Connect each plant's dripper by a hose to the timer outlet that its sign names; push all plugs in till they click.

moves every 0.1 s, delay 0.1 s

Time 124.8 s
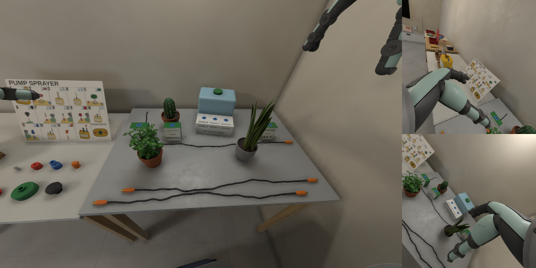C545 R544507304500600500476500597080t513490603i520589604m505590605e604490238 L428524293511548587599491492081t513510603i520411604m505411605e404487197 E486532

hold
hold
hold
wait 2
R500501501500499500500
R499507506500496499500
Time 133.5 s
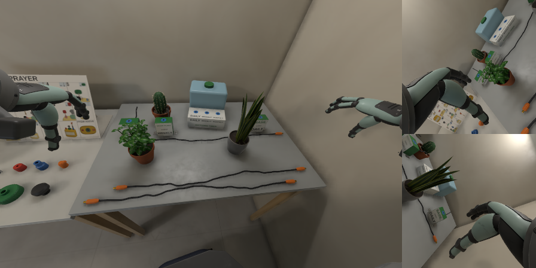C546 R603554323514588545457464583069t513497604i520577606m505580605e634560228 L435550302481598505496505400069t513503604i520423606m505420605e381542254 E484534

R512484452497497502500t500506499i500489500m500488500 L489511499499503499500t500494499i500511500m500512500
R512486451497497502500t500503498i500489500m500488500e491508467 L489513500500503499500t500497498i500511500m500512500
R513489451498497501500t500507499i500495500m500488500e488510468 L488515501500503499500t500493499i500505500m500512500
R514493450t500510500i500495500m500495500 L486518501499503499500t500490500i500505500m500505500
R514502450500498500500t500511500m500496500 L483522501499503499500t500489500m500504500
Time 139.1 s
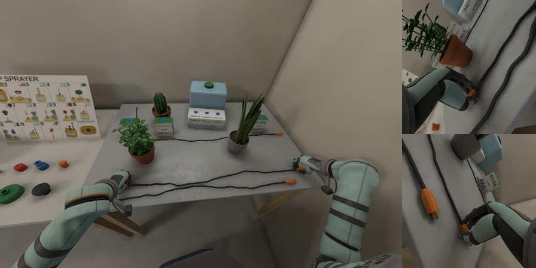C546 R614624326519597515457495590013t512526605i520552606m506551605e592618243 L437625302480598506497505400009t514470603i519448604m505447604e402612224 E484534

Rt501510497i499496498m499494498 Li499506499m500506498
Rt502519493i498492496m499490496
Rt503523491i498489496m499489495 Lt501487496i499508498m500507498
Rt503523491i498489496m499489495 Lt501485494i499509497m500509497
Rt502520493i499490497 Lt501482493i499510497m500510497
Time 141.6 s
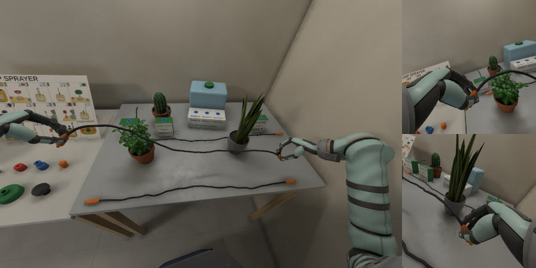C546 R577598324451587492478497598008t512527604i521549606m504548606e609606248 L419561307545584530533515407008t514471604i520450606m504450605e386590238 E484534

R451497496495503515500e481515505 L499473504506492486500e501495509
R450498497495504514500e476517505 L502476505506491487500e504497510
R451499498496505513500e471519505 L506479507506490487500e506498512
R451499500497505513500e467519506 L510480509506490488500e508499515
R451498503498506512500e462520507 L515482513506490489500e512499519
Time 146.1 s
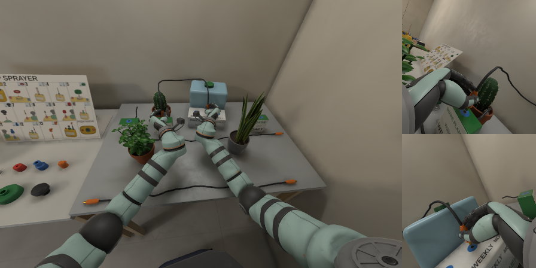C546 R515598396466521592589477539009t513526605i521548606m506548606e549610286 L462593371507520598598519489008t514471604i520450606m504451605e445602263 E484534

hold
hold
hold
hold
R500500499 L499500499
R500502499 L498502499
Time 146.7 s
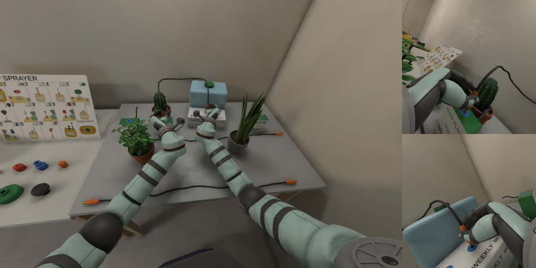C546 R515598396465521592589477539009t513526605i521548606m506548606e549610287 L462593371507520598598519489008t514471604i520450606m504451605e445602263 E484534

R501502500 L498503499
R501502501 L498502501
R501501501 L498502501
R501501501 L498502500
R500503500 L499503499
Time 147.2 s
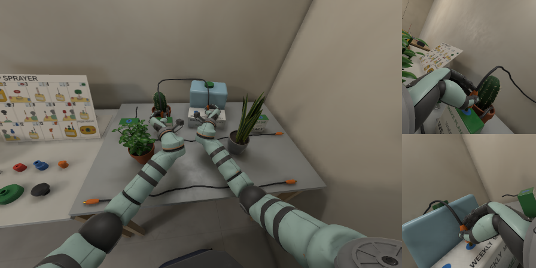C546 R515600397465521592589477539009t514526605i521549606m506548606e549610287 L461595372507520598598519489008t514471604i520450606m504451605e445602263 E484534

R499504499t501521493 L500503499e505501499
Rt501523492i497489496m498489495 L500503500
R500502500t501525490i497488495m498488494
Rt501525489i496487494m498487493
hold
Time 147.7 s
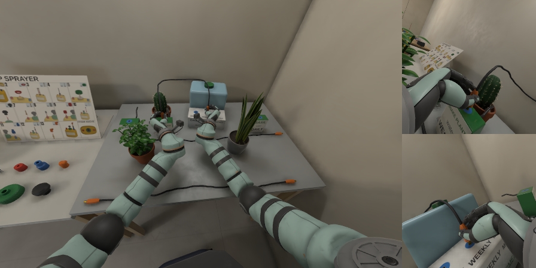C546 R515601398466520592589476539008t515528605i521550606m505548606e549610288 L461596373507519598598519489008t515471604i520450606m504451605e446603264 E484534

hold
R498503499 L500502500
R497504499 L500504500
R497505499 L500505500e505501499
R498506499 L500505500e506501498
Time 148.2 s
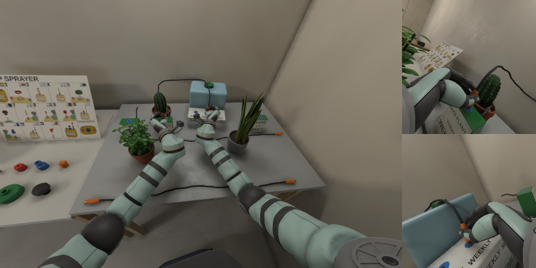C546 R515602398466520592589476539008t515530604i519552606m502549606e548610288 L461597373507519598598519489008t515471604i520450606m504451605e446603264 E484534

Le504501499
R498504500
hold
hold
R497505500t501527487i498481493m502484492 L500505501t500474487i497516493m500514493
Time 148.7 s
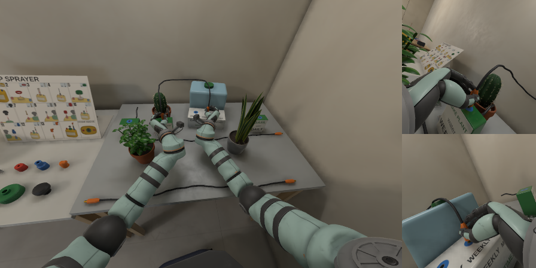C546 R515603398466520592589476538008t516530604i519552606m502549606e548610288 L461598373507519598598519489008t516470604i521449606m504450605e447604263 E484534

R497506500t503538477i496475489m501478487 L501507502t503463477i495522489m499520488
R497507501t503539475i495474488m501477486 L501508502499500500500t503462475i495524488e506501499
R497508501t503539474 L501508502t502462475m498521488e508501498
R497509501 L501509502e507501499
R496510502 L502510503e506501499
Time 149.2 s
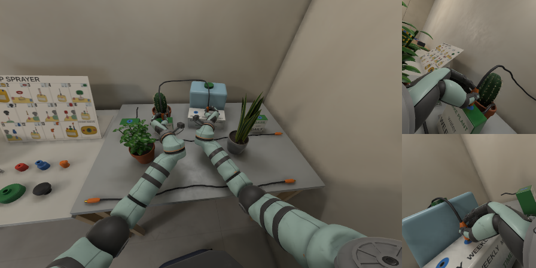C545 R514604399466520592589476538007t517532604i522553607m505550606e548610289 L461599374507519598597520490006t518467603i521447606m506450606e449604264 E484534

R496511502 L502511503e506501499
R496512502 L502512504e506501498
hold
R496511502
hold
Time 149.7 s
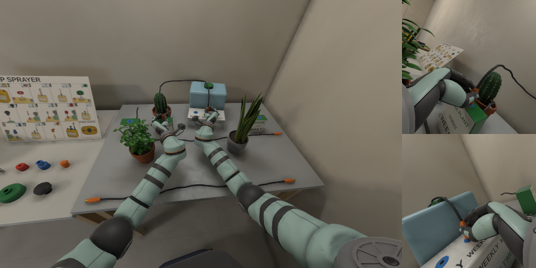C545 R514604399466519592589475538006t518534603i522555607m505551607e547609290 L462600374506518598597521490006t518466603i521447606m506448606e451604264 E484534

hold
hold
R496512502t502536475i493470486m498473484
R496513502t502537474
R496514502m498472483
R496515503i492469485
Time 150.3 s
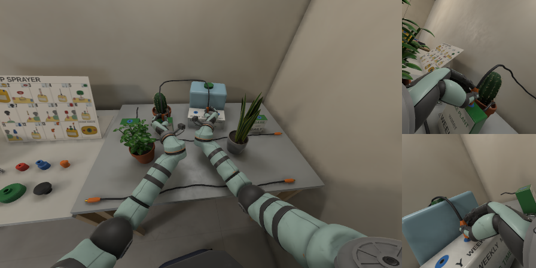C545 R514605399466519592589475538006t519535603i523556607m506552607e547609290 L462600374506518598597521490006t518466603i521447606m506448606e451604264 E484534

R496515503
R496515503
R496515503
hold
hold
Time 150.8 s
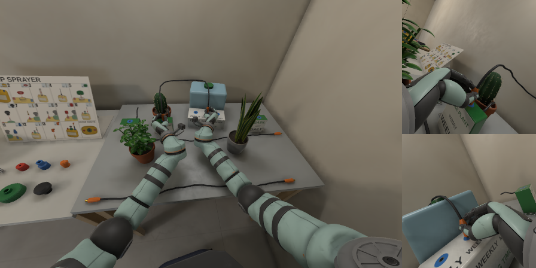C545 R514605399466519592589475538006t521536602i524557607m506553607e547609290 L462600374506518598597521490006t518466603i521447606m506448606e451604264 E484534

R495515504
R495513505
R496513505
R497513506
R498513506
R499513506 Li495527487m498524486
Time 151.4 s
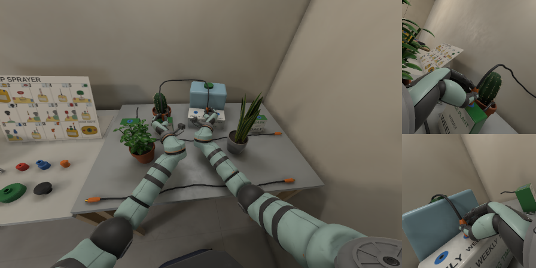C545 R513606400466519592589475538006t521536602i524556607m506553607e547609291 L462600374506518598597520490006t518466603i521447606m506448606e451604264 E484534

hold
R499513506
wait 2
R499508503498499501500 L500506502499500499500
R500503501499500500500t499528483i492475491m498477488 L499502500500500500500t502465477i495526488
R500501500500500500500t499511496i497491498m499492497 L500500500t500474486i496520492m499517491e495501500
R500500500t501500500i502501500m500501500 L500499499t497494497i498507497m500505497e494499502
R499499499t501500499i507502500 Lt496509501i499497499m500496499e497499501
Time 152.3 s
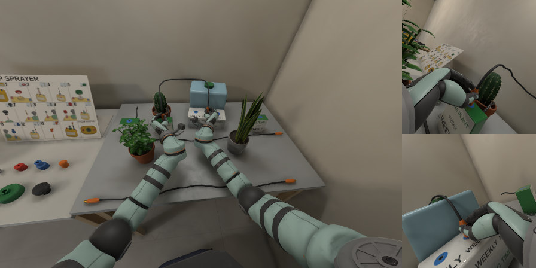C546 R514605397466519592589473538007t520535603i516556607m506553607e548610287 L462599372506518598597521490006t517467603i520447606m505449606e450605262 E484534

Rt500500499i503502500m500502500 L500500498500500500500t496511501i499496499m501494499
R500499499t500499499i502502499m500502499 Lt496511501i500496499m501494500
Rt498495500i500504499m500504499 Lm500497500
Rt495490501i498502498m500504498 Lt500502500i500499500
Rt493490502i497499499m500502499 Lt500499500m500501500
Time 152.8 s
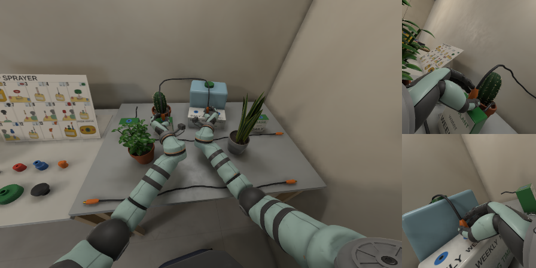C546 R514605396466519592589474538014t521532603i524560607m506556607e548610286 L462599371506518598597521490024t512479604i520443605m506443605e450605260 E484534

R500500498t494493501i497497499m500499499 Li500501500
Rt496497501i498497500 Li500501500
Ri499497500
L500501499
hold
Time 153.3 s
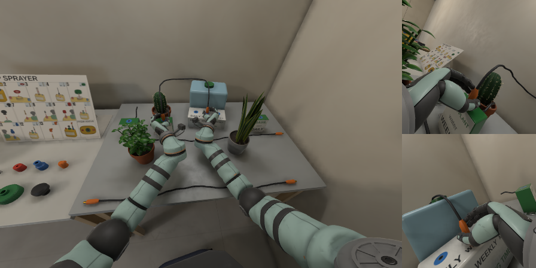C546 R514605396466519592589475538023t514522604i520558606m506557605e549610286 L462599371506518598597521490022t512478604i520443605m506443605e450605260 E484534

hold
Ri500498499
hold
R501498494t499497500i500501499m500503500 L501498494t500503500i500497500m500497500
R504496486500499499500 L503497487499500501500e495505495
R505487482499497496500m500502500 L510490484497504502500e488505496
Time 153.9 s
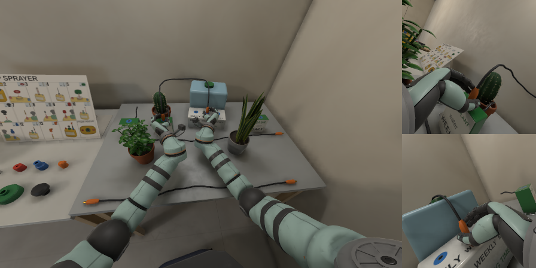C546 R514605395466519592589475539023t513521605i520558605m506558605e549611285 L463599370506518598597521490023t512478604i520443605m506443605e450605260 E484534

R504474482496494491500t500499500 L519478486494509503500e485500502
R501463484495492488500i500501501e518500501 L525469488491512503500e486494507
R497455486496492488500e515495508 L527464487490514502500e491492509
R495450488497492489500e510491514 L525461486491514500500e498492508
R495449489497492490500e507488518 L522459486492514499500e503491509
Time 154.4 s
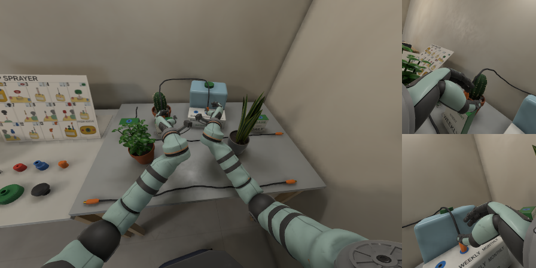C546 R515590387460531586579464550028t513519605i520560605m506560605e557613283 L474587363522531593593523471028t512481604i520440605m506441605e444605260 E484534

R497448489497492490500e505485520 L519459486492514499500e500488513
R499448488497493490500e503483521 L515460486493513499500e494483516
R501448487498493489500e502481522 L509463485493513500500e488481518
R505450486498493489500e503479522 L502465485493512501500e482479517
R511452484498493489500e505479520 L495469484494511502500e476478516
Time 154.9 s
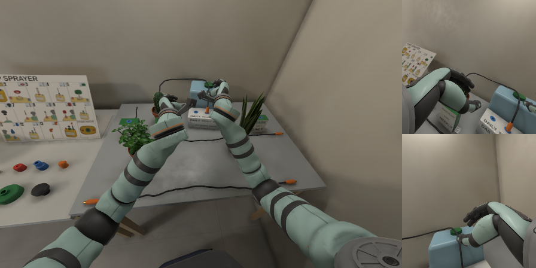C546 R514562380455544578562453562028t513519605i520560606m506560605e559605293 L484566355544544578582516445028t512481604i520440605m506441605e442598268 E484534

R517454481498493489500e508479519 L486473483495510504500e468479512
R524459479498493488500e511480516 L477479483496509507500e464483506
R530465477498493488500e515482513 L469485483496509509500e466490499
R535472476498493488500e519484509 L461491483496508511500e466495493
R539479476497494488500e523487505 L457495484497507512500e463497489
